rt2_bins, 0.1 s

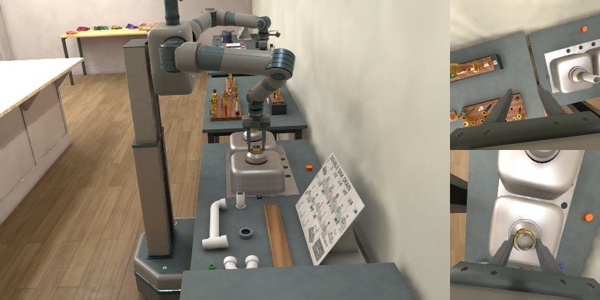R 412 -102 183, 0 0 -100, 100 3 0, 56. L 504 500 427, 0 0 -100, -11 -99 0, 67. Base. Camera 278 -1848 984, -1 91 -42, 100 -1 -4

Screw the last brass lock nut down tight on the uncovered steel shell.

0 128 128 128 128 128 108 163 128 128 128 128 128 128 122 128 128 128
